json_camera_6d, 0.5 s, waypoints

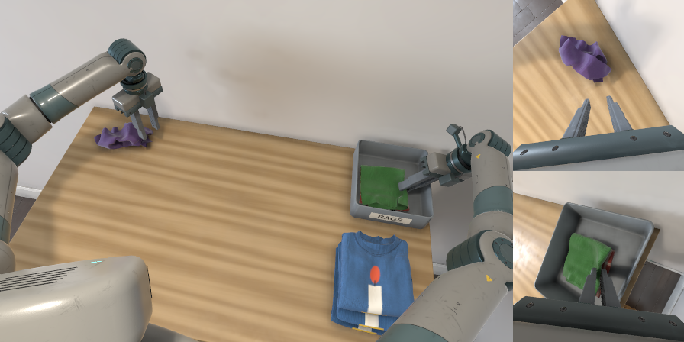R 432 45 1107, -42 37 83, 91 17 39, 11. L -318 -122 1130, -2 58 81, 61 -64 47, 40. Base. Camera 961, 2 -58 -81
{"right": {"position": [0.432, 0.045, 1.107], "rotation": [0.000, -0.911, 0.413, 0.906, 0.175, 0.385], "gripper": 0.011}, "left": {"position": [-0.318, -0.122, 1.130], "rotation": [-0.795, -0.505, 0.337, 0.607, -0.637, 0.475], "gripper": 0.040}, "base": [0.000, 0.000, 0.000]}

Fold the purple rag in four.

{"right": {"position": [0.437, 0.027, 1.080], "rotation": [-0.024, -0.891, 0.453, 0.969, 0.090, 0.229], "gripper": 0.020}, "left": {"position": [-0.317, -0.122, 1.130], "rotation": [-0.795, -0.504, 0.339, 0.607, -0.638, 0.474], "gripper": 0.040}, "base": [0.000, 0.000, 0.000]}
